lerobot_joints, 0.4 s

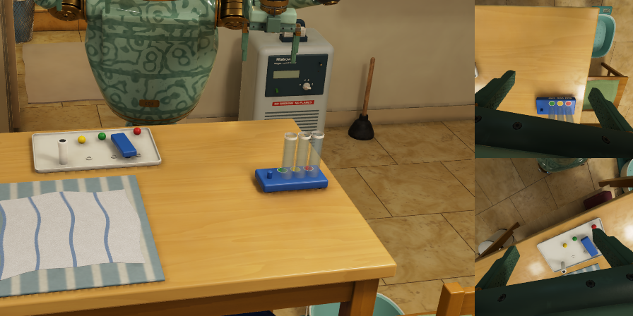R joints 150 39 -90 108 -95 132 -154, 380 -157 304, 0 0 -100, 0 100 0, 110. L joints 143 53 -104 95 164 -133 92, 493 310 239, 0 0 -100, 0 100 0, 110. Torso joints 216. Base. Camera 2329 112 938, -88 7 -47, 4 100 7
{"right_j1.pos": 149.6, "right_j2.pos": 39.2, "right_j3.pos": -90.4, "right_j4.pos": 108.1, "right_j5.pos": -94.9, "right_j6.pos": 132.3, "right_j7.pos": -153.8, "right_grip.pos": 100, "left_j1.pos": 142.9, "left_j2.pos": 53.4, "left_j3.pos": -104.2, "left_j4.pos": 95.5, "left_j5.pos": 163.9, "left_j6.pos": -133.2, "left_j7.pos": 91.7, "left_grip.pos": 100, "t1.pos": 216.2, "forward.pos": 0.0, "left.pos": 0.0, "turn_left.pos": 0.0}

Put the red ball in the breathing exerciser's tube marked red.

{"right_j1.pos": 149.6, "right_j2.pos": 39.2, "right_j3.pos": -90.3, "right_j4.pos": 108.2, "right_j5.pos": -94.8, "right_j6.pos": 132.3, "right_j7.pos": -153.7, "right_grip.pos": 100, "left_j1.pos": 143.1, "left_j2.pos": 53.5, "left_j3.pos": -104.3, "left_j4.pos": 95.7, "left_j5.pos": 164.0, "left_j6.pos": -133.3, "left_j7.pos": 91.9, "left_grip.pos": 100, "t1.pos": 216.3, "forward.pos": 36.9, "left.pos": -24.8, "turn_left.pos": -6.0}
